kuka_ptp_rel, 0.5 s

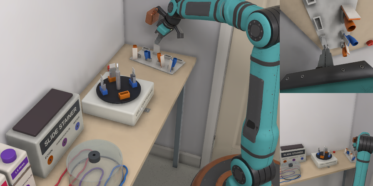R joints 54 3 107 19 46 -38, 520 -538 86, 43 -20 -88, 43 90 0, 0. Camera 343 1014 943, 14 -79 -60, -99 -17 0

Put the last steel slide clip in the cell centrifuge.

PTP_REL {A1 -2.08, A2 -3.62, A3 -3.93, A4 -0.65, A5 8.13, A6 -0.31}
